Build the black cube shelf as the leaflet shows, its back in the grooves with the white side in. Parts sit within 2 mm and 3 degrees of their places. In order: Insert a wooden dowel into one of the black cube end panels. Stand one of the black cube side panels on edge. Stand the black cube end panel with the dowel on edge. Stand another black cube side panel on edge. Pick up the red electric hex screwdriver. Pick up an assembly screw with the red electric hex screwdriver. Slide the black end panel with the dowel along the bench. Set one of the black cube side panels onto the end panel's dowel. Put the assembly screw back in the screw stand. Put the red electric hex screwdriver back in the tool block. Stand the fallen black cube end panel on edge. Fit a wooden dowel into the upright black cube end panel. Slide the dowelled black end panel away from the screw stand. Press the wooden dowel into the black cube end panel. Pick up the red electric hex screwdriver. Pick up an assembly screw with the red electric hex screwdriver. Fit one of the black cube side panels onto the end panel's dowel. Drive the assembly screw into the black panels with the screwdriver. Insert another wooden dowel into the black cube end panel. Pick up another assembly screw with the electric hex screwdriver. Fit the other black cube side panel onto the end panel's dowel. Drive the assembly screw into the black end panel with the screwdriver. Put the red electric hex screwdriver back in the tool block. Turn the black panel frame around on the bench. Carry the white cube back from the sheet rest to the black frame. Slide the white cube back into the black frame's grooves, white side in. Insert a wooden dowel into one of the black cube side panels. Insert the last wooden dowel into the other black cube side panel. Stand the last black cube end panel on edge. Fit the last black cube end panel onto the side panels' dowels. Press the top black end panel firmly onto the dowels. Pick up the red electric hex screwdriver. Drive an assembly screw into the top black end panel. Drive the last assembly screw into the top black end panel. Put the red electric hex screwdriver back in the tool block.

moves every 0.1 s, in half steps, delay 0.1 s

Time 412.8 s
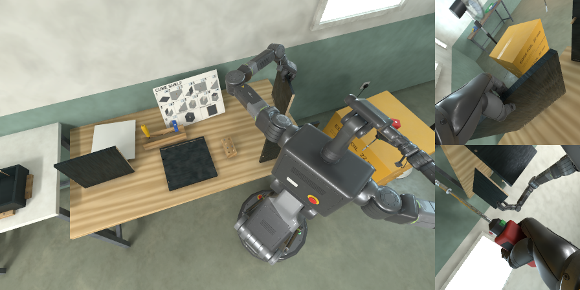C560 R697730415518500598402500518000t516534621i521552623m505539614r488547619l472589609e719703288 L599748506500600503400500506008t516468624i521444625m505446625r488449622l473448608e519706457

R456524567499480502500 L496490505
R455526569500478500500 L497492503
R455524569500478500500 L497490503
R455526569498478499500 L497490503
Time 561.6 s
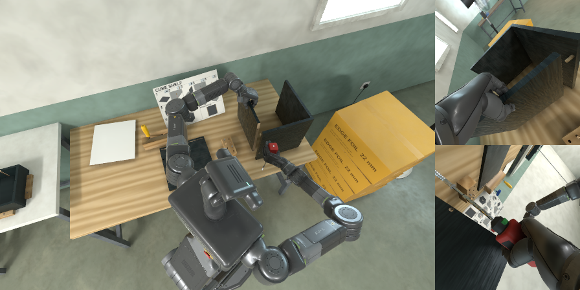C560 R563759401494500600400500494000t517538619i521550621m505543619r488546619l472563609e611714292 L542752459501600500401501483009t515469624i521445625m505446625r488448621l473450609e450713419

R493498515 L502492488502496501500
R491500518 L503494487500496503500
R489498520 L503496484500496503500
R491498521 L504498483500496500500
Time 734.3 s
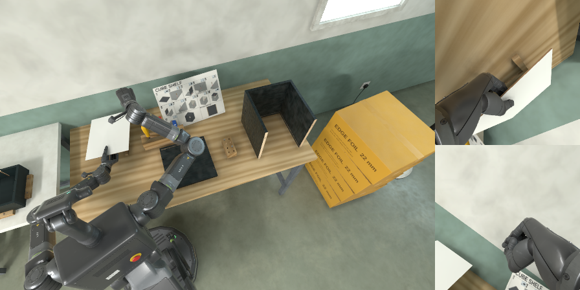C560 R380719444463577553461436566000t521544580i518548625m506543575r490540566l477539560e466746390 L330798419483480597503402480000t517459624i522446625m505448625r488452620l473450608e293773310

R601488438507490501500
R601488438509490502500
R600488437509490502500e606466359 Lt502456471m500517489
R591488442506492502500e584470364
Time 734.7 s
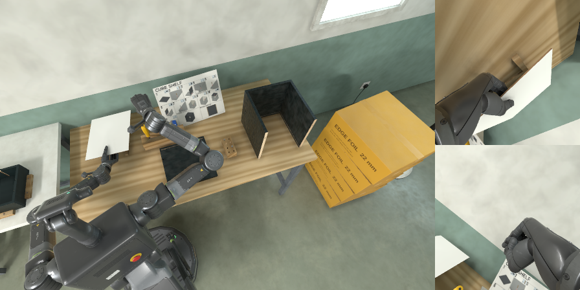C560 R400718433459573555458431559000t521544580i518548625m506543575r490540566l477539560e489741370 L330798419483480597503402480000t517459624i522446625m505448625r488452620l473450608e293773310

R576488453506494502500e555484390
R551492469504494501500
R524496483
hold
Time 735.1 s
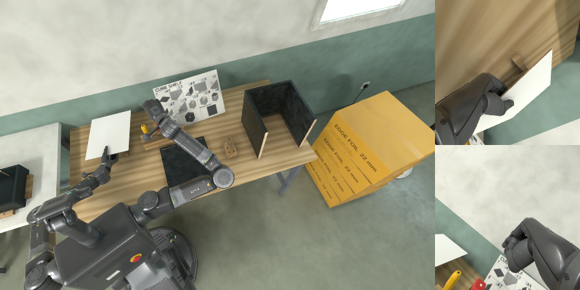C560 R412716425456570556457429555000t521544580i518548625m506543575r490540566l477539560e502737348 L330798419483480597503402480000t516459624i522446625m505448625r488452620l473450608e293773310

hold
hold
hold
hold
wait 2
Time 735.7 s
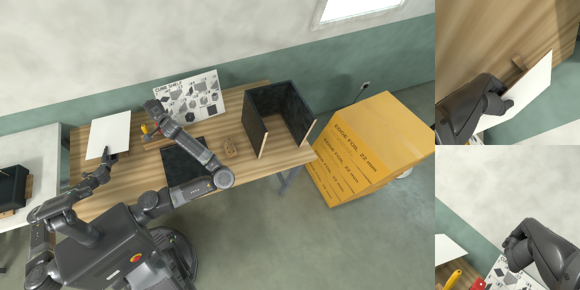C560 R413716425456570556456429555000t521544580i518548625m506543575r490540566l477539560e502737347 L330798419483480597503402480000t516459624i522446625m505448625r488452620l473450608e293773310

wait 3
L500498477502500501500
L502498453503500503500
L502498424502498504500
L503498407502498507500
L505498399502498507500
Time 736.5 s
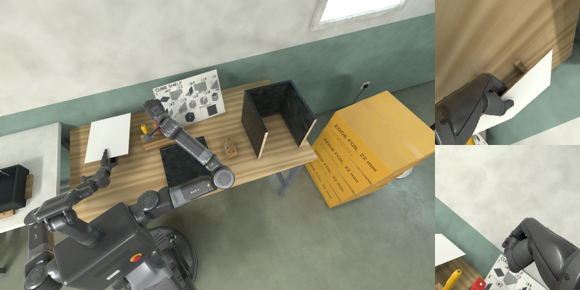C560 R413716425456570556456429555000t521544580i518548625m506543575r490540566l477539560e502737347 L330798412483479596504402480000t516459624i522446625m505449625r488452620l473450608e289774307

L504500396502498507500
L503498397503498505500
L503498397502498507500
L503498397502498507500
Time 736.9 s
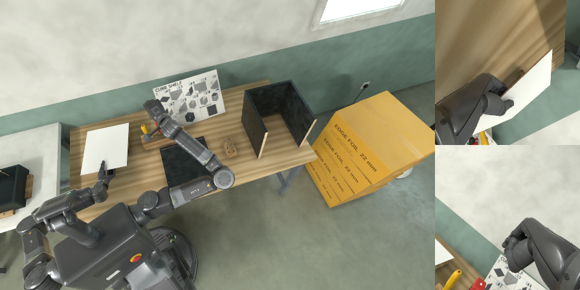C560 R413716425456570556456429555000t521544580i518548625m506543575r490540566l477539560e502737347 L331799393484479596509402480000t516459624i522446625m505448625r488452620l473450608e282776299

L504500396502498507500
L504500396503498505500e482514465
L506500397503498505500
L505500399504498508500
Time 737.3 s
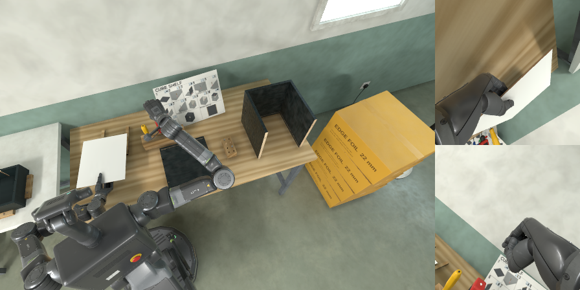C560 R413716425456570556456429555000t521544580i518548625m506543575r490540566l477539560e502737347 L332799373484478596513403480000t516459624i522446625m505449625r488452620l473450608e277779291

L503500397504498508500
L503500397502498507500
L502500399502498507500
R498498499 L502500412
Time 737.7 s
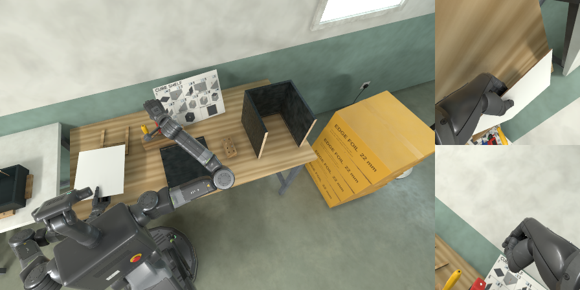C560 R413716424456570556456429555000t521544580i518548625m506543575r490540566l477539560e502737347 L333799353484477596517404479000t516459624i522446625m505449625r488452620l473450608e275783284

L501500432502498504500
L501500460t502456472i497522489m501518489
hold
L500498497
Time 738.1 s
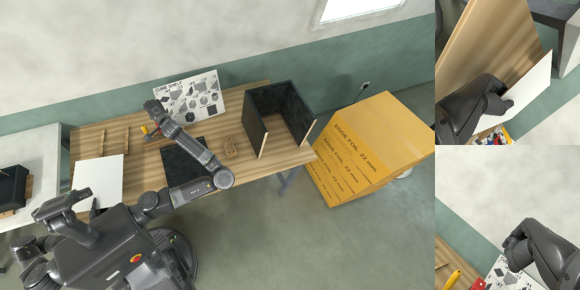C560 R413716424456570556456429555000t521544580i518548625m506543575r490540566l477539560e502737347 L334799339484476596520404480000t516459624i522446625m504449625r488452620l473450608e275787279

hold
hold
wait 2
L497502500
hold
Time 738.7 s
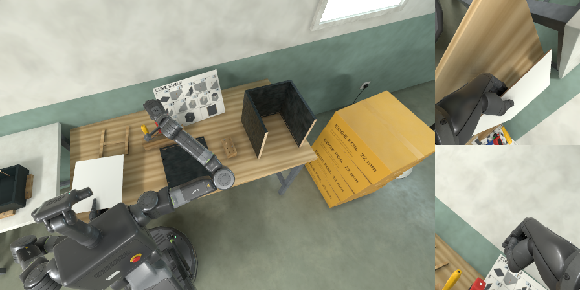C560 R413716425456570556456429555000t521544580i518548625m506543575r490540566l477539560e502737347 L334799339484476596520404480000t516459624i522446625m504449625r489452620l473450608e275787279

hold
hold
hold
B499498500
